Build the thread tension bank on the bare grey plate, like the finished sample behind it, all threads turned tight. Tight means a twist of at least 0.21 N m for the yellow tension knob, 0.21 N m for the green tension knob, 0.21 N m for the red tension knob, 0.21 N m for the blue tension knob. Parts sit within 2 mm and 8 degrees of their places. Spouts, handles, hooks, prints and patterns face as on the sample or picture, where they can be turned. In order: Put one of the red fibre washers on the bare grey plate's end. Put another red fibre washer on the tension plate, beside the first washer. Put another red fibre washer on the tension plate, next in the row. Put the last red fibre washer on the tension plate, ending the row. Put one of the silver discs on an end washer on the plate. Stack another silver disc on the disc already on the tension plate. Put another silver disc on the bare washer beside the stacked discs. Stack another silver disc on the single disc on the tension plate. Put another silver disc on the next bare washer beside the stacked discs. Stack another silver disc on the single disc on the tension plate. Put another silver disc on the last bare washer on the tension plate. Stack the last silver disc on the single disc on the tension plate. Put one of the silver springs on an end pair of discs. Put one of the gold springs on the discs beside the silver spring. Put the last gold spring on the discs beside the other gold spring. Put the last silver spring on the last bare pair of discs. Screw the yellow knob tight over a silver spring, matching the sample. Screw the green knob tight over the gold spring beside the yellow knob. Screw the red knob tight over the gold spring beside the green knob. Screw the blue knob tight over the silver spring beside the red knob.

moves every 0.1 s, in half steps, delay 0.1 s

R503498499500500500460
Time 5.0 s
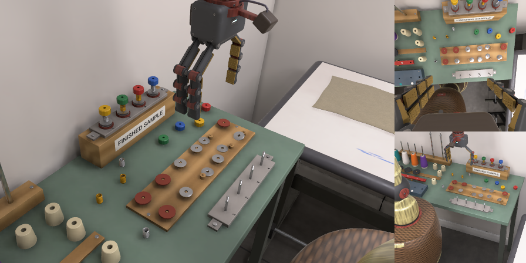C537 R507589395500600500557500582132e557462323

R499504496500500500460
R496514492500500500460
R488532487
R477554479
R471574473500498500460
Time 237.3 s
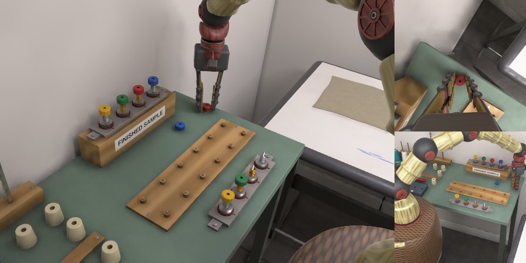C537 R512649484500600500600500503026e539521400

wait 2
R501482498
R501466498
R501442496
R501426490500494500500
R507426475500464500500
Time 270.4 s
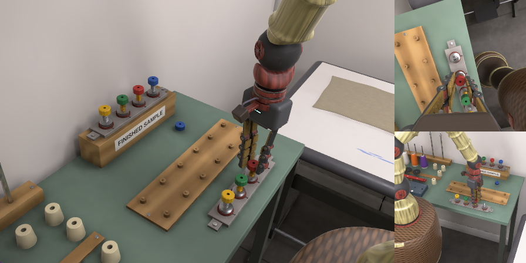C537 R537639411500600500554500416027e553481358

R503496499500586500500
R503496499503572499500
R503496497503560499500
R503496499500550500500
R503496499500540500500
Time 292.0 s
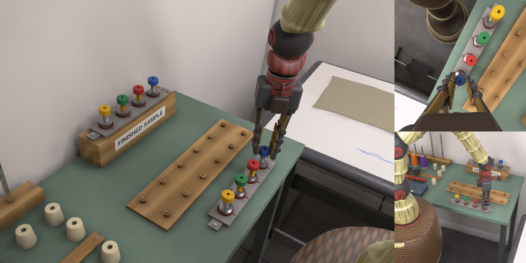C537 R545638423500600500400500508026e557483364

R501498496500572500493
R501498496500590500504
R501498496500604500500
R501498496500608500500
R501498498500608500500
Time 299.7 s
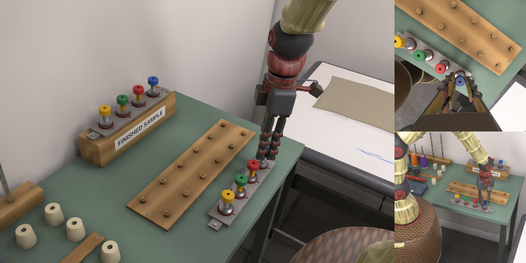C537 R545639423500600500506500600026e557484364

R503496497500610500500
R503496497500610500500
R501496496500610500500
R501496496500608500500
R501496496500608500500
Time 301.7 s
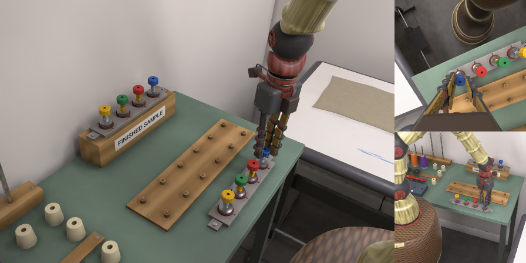C537 R545639423500600500411500455026e557484364

hold
hold
hold
hold
hold
R501496496500454500500
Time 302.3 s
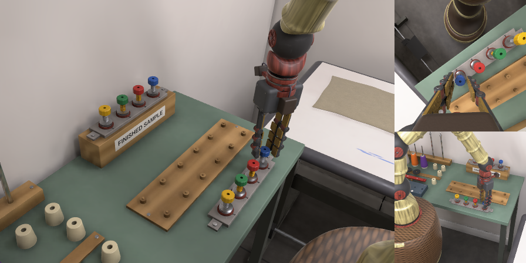C537 R545639423500600500408500460035e557484364

R501496496500408500500
R501496496500392500500
R501496498500390500500
R501496498500390500500
R501498498500390500500
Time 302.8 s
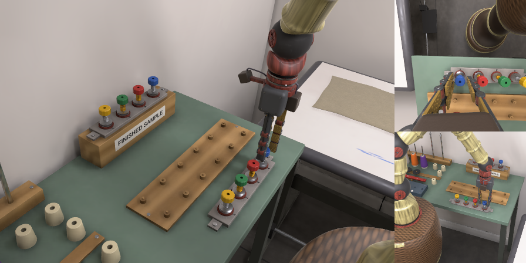C537 R545639423500600500460500408035e557484364

R501498496500390500500
R501496496500390500500
R503496499500390500500
R503496499500392500500
R501496498500392500500
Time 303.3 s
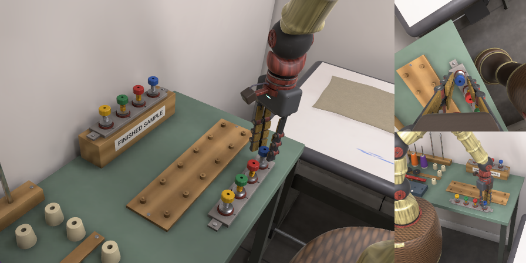C537 R545639423500600500567500426035e557484364

R501496498500390500500
R501498498500390500500
R501498498500390500500
R501496498500390500500
R501496498500390500500
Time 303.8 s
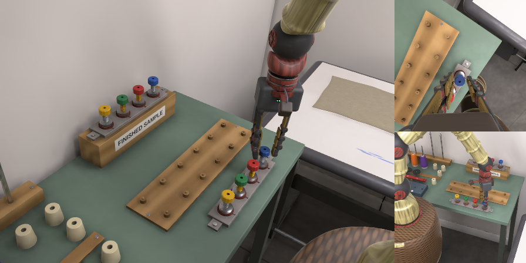C537 R545639423500600500599500510035e557484364

R499496497500392500500
R499496497500392500500
R501496498500390500500
R501498498500390500500
R499498497500390500500
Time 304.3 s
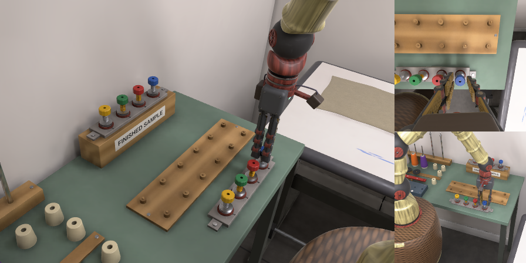C537 R545639423500600500542500591035e557484364

R499496497500390500500
R501496496500392500500
R501496496502392501500
R501496496502390501500
R499496497500390500486
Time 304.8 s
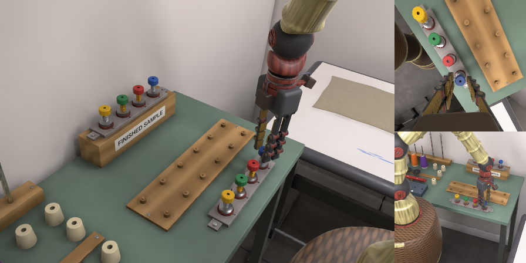C537 R545639423500600500443500582035e557484364

R499498497500390500500
R501498498500398500500
R501496496500436500500
R501496496500476500500
R501496496500508500500
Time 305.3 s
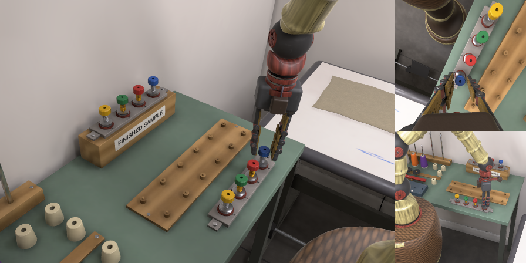C537 R545639423500600500400500506033e557484364

R501496498500528500500
R501496498500550500500
R501496498502572501493
R501496498500590500504
R501496498500602500500
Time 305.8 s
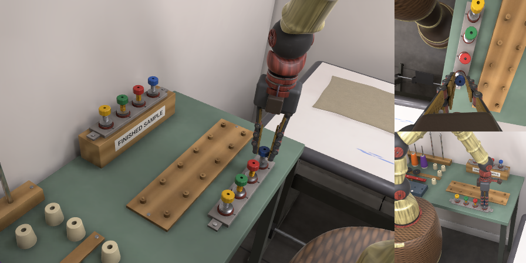C537 R545639423500600500408500540026e557484364

R501496498500608500500
R501496498500610500500
R503496499500610500500
R503496499500610500500
R503496499500610500500
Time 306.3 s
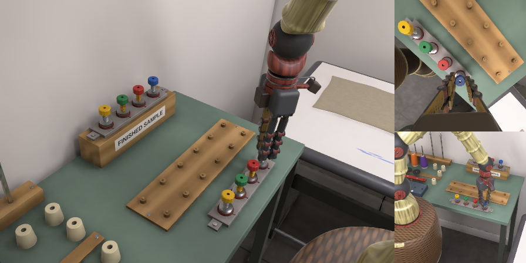C537 R545639423499600500485500599026e557484364

R503496499500610500500
R501496496500608500500
R501496496500608500500
R501496496500610500500
R501496496500610500500
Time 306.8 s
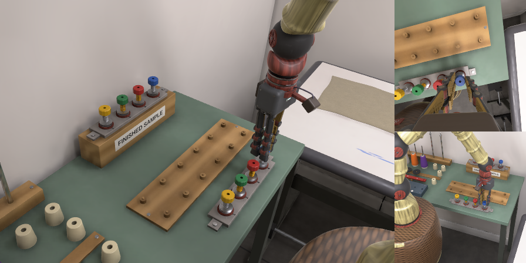C537 R545639423500600500583500555026e557484364

R501496496500610500500
R501496496500610500500
R501496496500610500500
R501496496500608500500
R501496496500608500500
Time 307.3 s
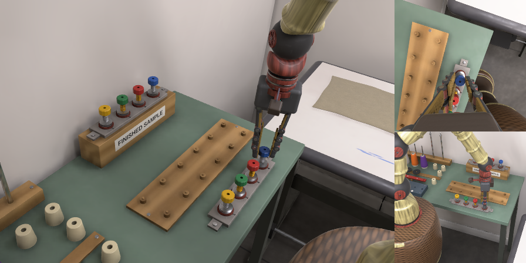C537 R545639423500600500594500466026e557484364

R501496496500610500500
R501496496500610500500
R501496496500610500500
R501496496500610500500
R501496496500610500500
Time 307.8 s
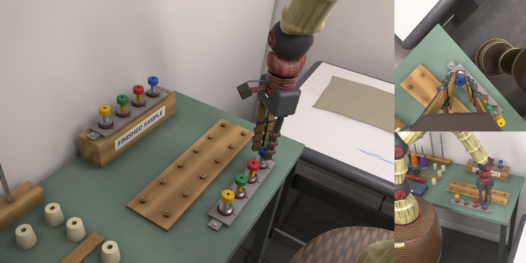C537 R545639423500600500518500402026e557484364

R501498498500608500500
R501498498500608500500
R501496498502610501500
R501496498502604501510
R501496498500566500509
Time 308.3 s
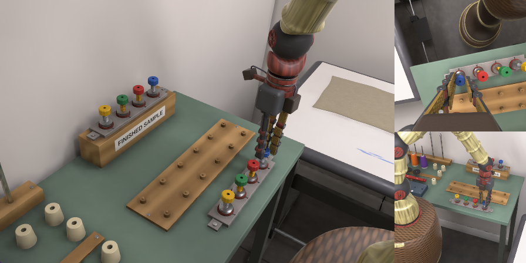C537 R545639423500600500425500434026e557484364

R501496498500524500500
hold
R501498496500500500500
hold
hold
